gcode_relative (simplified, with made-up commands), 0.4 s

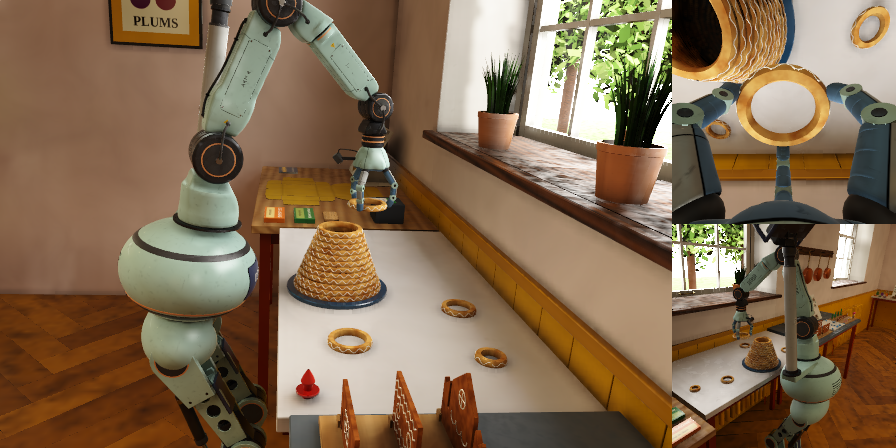R 373 92 1010, 0 0 -100, 50 86 0, 98, tips 0 -59 147, 50 28 147, -47 26 146. Base. Camera 134 -1335 1359, 10 96 -28, 99 -9 5

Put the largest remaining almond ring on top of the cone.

G91 G1 X-57.5 Y-74.8 Z2.0 A0.0 B0.0 C0.0 S83.0
